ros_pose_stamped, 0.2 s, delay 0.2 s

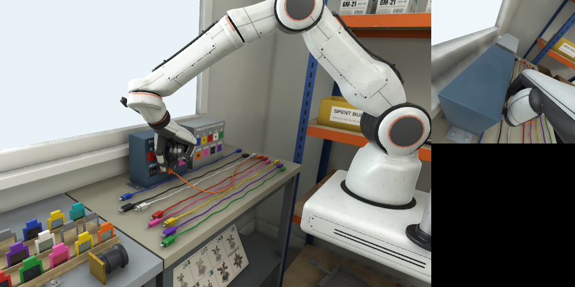R 640 172 65, 16 0 -99, -7 -100 -1, 1, tips 22 51 176, 22 82 179, 9 64 89, -15 61 79, -31 59 72. Base. Camera 6 783 427, 56 -77 -30, -79 -60 6
pose: {position: {x: 0.6401, y: 0.1717, z: 0.0652}, orientation: {x: -0.996, y: 0.036, z: -0.081, w: 0.001}}
gripper: {position: 0.0005}
thumb: {thumb_x: 0.0219, thumb_y: 0.0512, thumb_z: 0.1764}
index: {index_x: 0.0224, index_y: 0.0820, index_z: 0.1786}
middle: {middle_x: 0.0094, middle_y: 0.0641, middle_z: 0.0888}
ring: {ring_x: -0.0147, ring_y: 0.0609, ring_z: 0.0793}
little: {little_x: -0.0313, little_y: 0.0595, little_z: 0.0720}
base: {forward: 0.0000, left: 0.0000, turn_left: 0.000}

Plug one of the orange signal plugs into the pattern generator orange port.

pose: {position: {x: 0.6454, y: 0.1708, z: 0.0661}, orientation: {x: -0.994, y: 0.045, z: -0.095, w: 0.001}}
thumb: {thumb_x: 0.0244, thumb_y: 0.0757, thumb_z: 0.1674}
index: {index_x: 0.0273, index_y: 0.0550, index_z: 0.1677}
middle: {middle_x: 0.0093, middle_y: 0.0634, middle_z: 0.0895}
ring: {ring_x: -0.0147, ring_y: 0.0610, ring_z: 0.0788}
little: {little_x: -0.0306, little_y: 0.0594, little_z: 0.0720}
base: {forward: 0.0001, left: 0.0001, turn_left: 0.000}
